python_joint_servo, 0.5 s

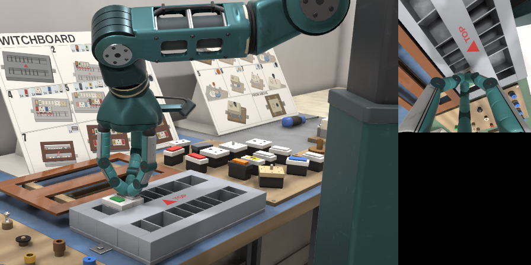R joints -91 12 72 -39 -96 -74, 143 344 56, 0 0 -100, -96 27 0, 0, tips 0 -8 153, 6 4 153, -6 4 153. Torso joints 844. Base. Camera -674 336 340, 97 -11 -23, -11 -99 4
arm.servo_j([-1.584, 0.217, 1.262, -0.673, -1.681, -1.292])
arm.gripper.move(0.000)
arm.move_thumb(0.000, -0.008, 0.153)
arm.move_index(0.006, 0.004, 0.153)
arm.move_middle(-0.006, 0.004, 0.153)
torso.move(0.844)
base.move(0.000, 0.000, 0.000)

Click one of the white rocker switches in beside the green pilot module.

arm.servo_j([-1.580, 0.219, 1.251, -0.670, -1.672, -1.289])
arm.gripper.move(0.025)
arm.move_thumb(0.000, 0.010, 0.140)
arm.move_index(-0.018, -0.010, 0.132)
arm.move_middle(0.017, -0.010, 0.132)
torso.move(0.842)
